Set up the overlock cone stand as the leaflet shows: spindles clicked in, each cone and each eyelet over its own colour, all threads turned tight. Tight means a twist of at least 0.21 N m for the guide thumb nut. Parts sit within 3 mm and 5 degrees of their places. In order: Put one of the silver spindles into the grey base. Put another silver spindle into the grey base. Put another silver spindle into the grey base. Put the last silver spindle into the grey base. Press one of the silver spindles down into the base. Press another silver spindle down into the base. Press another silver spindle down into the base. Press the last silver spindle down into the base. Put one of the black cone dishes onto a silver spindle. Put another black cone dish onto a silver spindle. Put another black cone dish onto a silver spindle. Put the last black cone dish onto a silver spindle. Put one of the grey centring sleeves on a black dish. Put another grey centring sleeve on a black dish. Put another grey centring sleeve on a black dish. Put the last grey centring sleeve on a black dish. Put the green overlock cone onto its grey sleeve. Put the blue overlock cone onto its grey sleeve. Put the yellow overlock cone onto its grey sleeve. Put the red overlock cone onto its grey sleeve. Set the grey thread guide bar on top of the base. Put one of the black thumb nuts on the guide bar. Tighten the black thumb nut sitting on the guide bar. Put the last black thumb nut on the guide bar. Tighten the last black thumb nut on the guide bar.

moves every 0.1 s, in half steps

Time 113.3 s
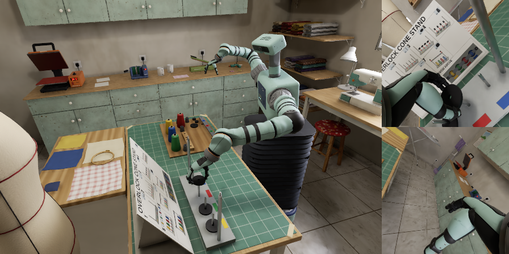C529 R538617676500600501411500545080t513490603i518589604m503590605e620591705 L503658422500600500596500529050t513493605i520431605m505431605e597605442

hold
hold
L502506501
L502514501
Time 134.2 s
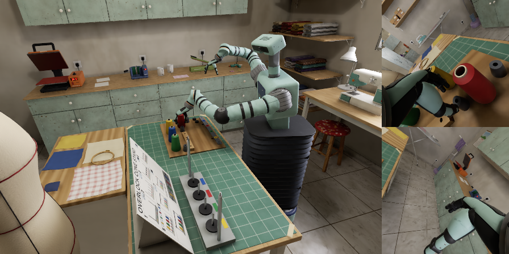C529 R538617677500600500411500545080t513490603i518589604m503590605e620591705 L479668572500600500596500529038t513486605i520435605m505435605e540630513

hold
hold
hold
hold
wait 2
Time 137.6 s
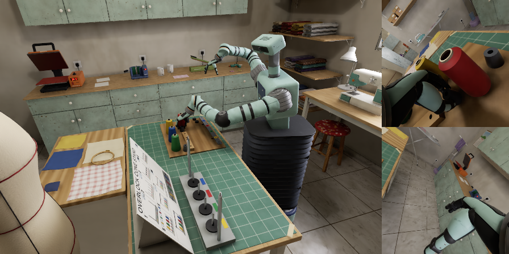C529 R538617677500600500411500545080t513490603i518589604m503590605e620591705 L480677571500600500596500529020t513476604i520443605m505444605e541635513

L505460483
L511450457500498500500
L517446430500494500500
L523454409500492500500t501492498i500504499m500503499
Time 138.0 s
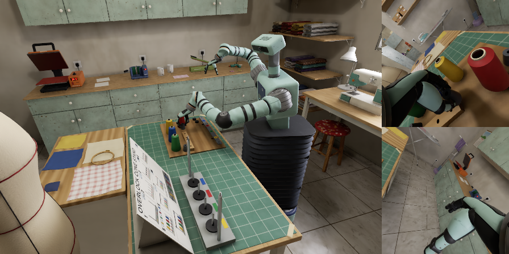C529 R538617677500600500411500545080t513490603i518589604m503590605e620591705 L482668563499600500595501531020t513476604i520443605m505444605e541632504

L526464399500490500500t501491498m500504499
L527470395501490498500t501490498i499505499
L527476395499490498500
L527480395498490499500i499506499m500505499
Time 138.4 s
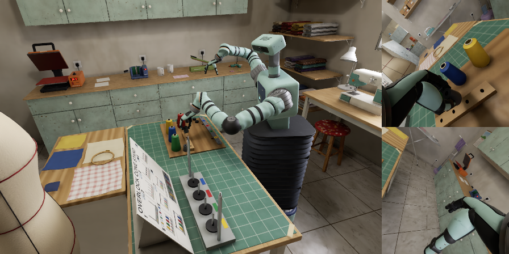C529 R538617677500600500411500545080t513490603i518589604m503590605e620591705 L488662541499600500593501537019t513476604i520443605m505444605e547630484

L526484393498490499500
L526486393501488498500
L528486392501488498500
L528488394499488498500
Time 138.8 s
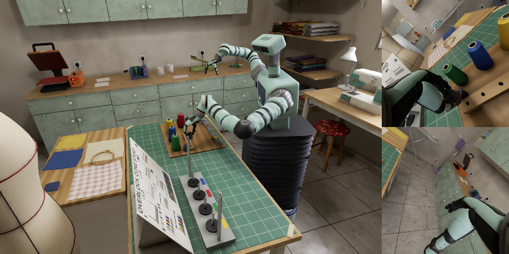C529 R538617677500600500411500545080t513490603i518589604m503590605e620591705 L495659515499600500589501546019t513476604i520443606m505445605e558626466

L526488393498488499500
L523488394500488500500
L523488394500486500500
L523488394498486499500
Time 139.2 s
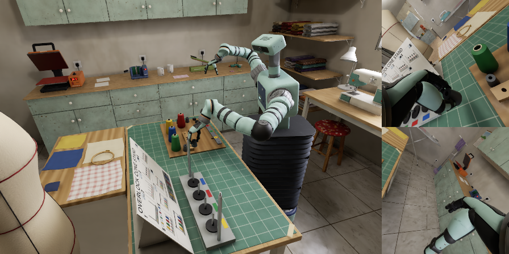C529 R538617677500600500411500545080t513490603i518589604m503590605e620591705 L500657494499600500585501553019t513476604i520443606m505445605e572620452

L523488394499488498500
L523488394500488500500
L522488394500488500500
L519488395500488500500
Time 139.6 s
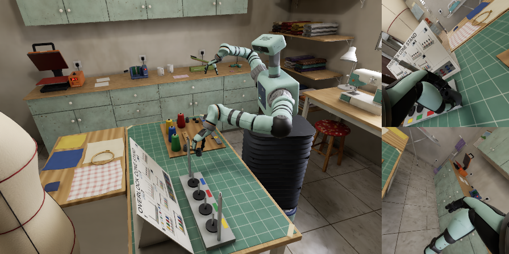C529 R538617677500600500411500545080t513490603i518589604m503590605e620591705 L506655468500600500579500561019t513476604i520443606m505445605e588611444

L517488394500486500500
L517488394498488499500
L515486394498488499500
L515488394500488500500
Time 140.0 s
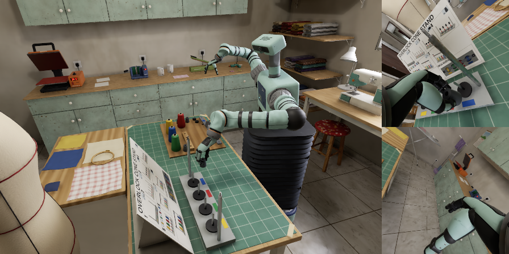C529 R538617677500600500411500545080t513490603i518589604m503590605e620591705 L510653445500600500573500569019t513476604i520443606m505445605e599601442

L513488395500488500500
L511488395498488501500
L509488394498490501500
L509488394500490500500
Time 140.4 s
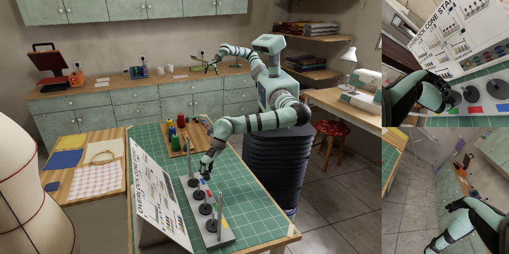C529 R538617677500600500411500545080t513490603i518589604m503590605e620591705 L512651421500600500567500574019t513476604i520443606m505445605e603597442

L507490393500490500500
L505492395498490501500
L504494397498490501500
L505500399498492499500
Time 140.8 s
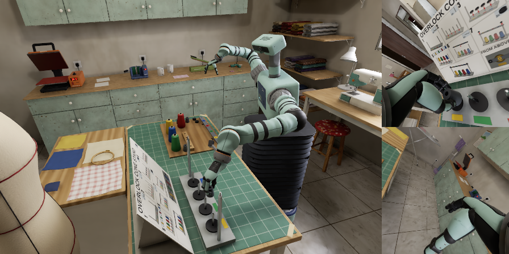C529 R538617676500600500411500545080t513490603i518589604m503590605e620591705 L514649400499600500562500579019t513476604i520443606m505445605e599603442

L505508407498492499500
L504516432498494499500
L503520461498496499500
L502512486
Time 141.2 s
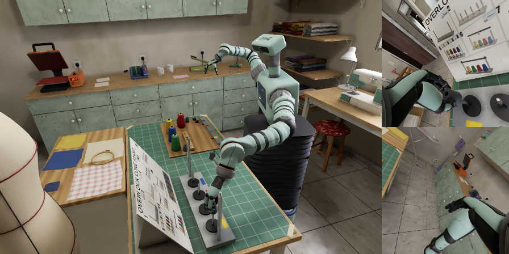C529 R537617676500600501411500545080t513490603i518589604m503590605e620591705 L515654384500600500558500581019t513476604i520443606m505445605e591611443

L500502500
hold
hold
Lt500490497
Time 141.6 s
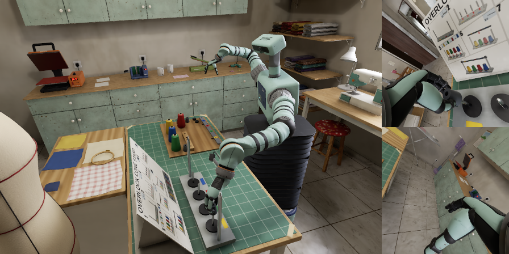C529 R538617676500600501411500545080t513490603i518589604m503590605e620591705 L515654384500600500558500581019t513476604i520443606m505445605e591612443

hold
hold
Lt500492498i499504499m500504499
Lt500493499m500503499
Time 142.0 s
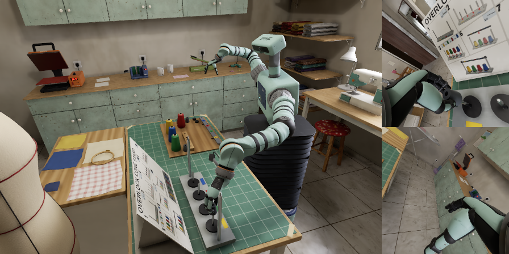C529 R538617676500600501411500545080t513490603i518589604m503590605e620591705 L515654384500600500558500581019t512476604i520443606m505445605e591612443

L503494505
Lt501493498
Li500503499
hold
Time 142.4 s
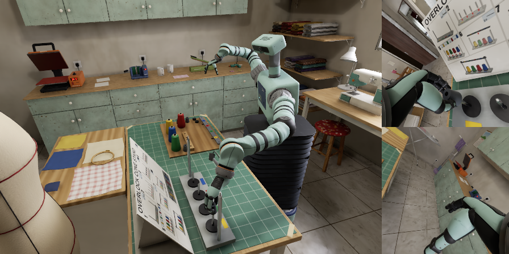C529 R538617676500600501411500545080t513490603i518589604m503590605e620591705 L515654384500600500558500581020t512476604i520443605m505445605e591612443

hold
L504504501
L506512502
L506518502
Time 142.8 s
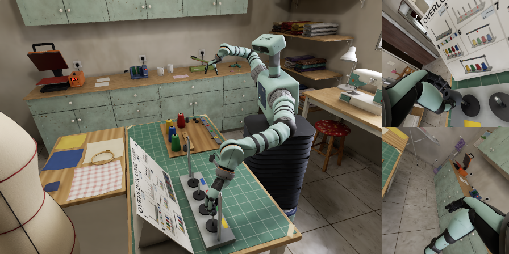C529 R538617676500600501411500545080t513490603i518589604m503590605e620591705 L515656384500600500558500581020t512476604i520443605m505445605e591612443

L504522501
L502534501
L504544501
L502548501
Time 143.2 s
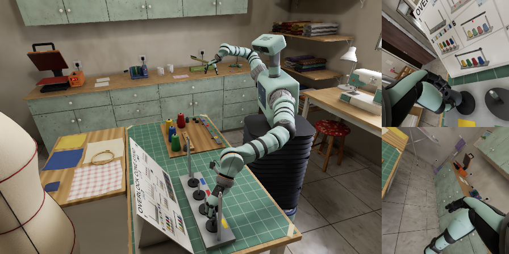C529 R538617676500600501411500545080t513490603i518589604m503590605e620591705 L515663384500600500558500581020t512476604i520443605m505445605e592615443

L502544501
L501532502
L503518503t501495499
L504508501t500498500i500501500m500501500
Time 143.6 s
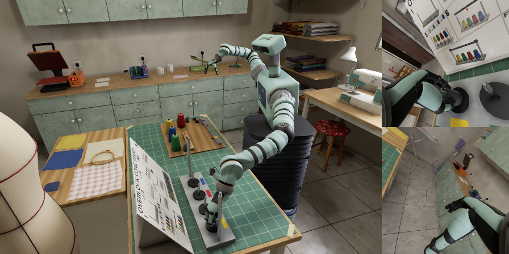C529 R538617676500600501411500545080t513490603i518589604m503590605e620591705 L515672384500600500558500581020t513476604i520443605m505445605e591619443

L502500501t500501500i500499500m500499500
Lt500501500i500498500m500498500
Lt500502500i500498500m500498500
Lt500502500i500497500m500497500
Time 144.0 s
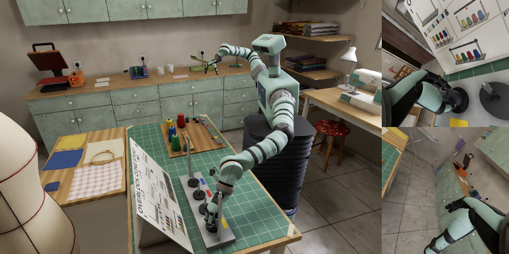C529 R538617676500600501411500545080t513490603i518589604m503590605e620591705 L515672384500600500558500581024t512479605i520441605m505443605e591619443

Lt500505500i500494500m500494500
Lt500506500i500496500m500494500
hold
hold
hold
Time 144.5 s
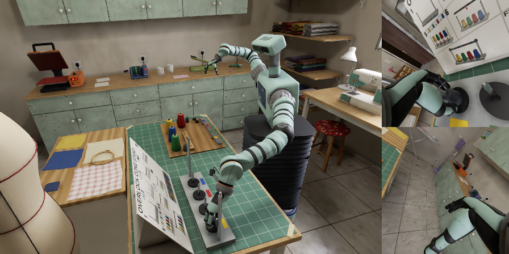C529 R538617676500600501411500545080t513490603i518589604m503590605e620591705 L515672384500600500558500581035t512485605i520437605m505436606e591619443

hold
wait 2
L503474503
L502450507500502500500t501501500i500499500m500499500
L501424519
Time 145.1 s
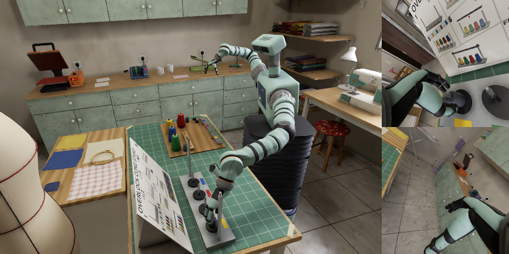C529 R538617676500600501411500545080t513490603i518589604m503590605e620591705 L515667384500600500559500581036t512485605i520437605m505436606e592617443

L502406534499504502500
L502410557500506500500t500501500
L500426577502506501500
L497444593502508501500
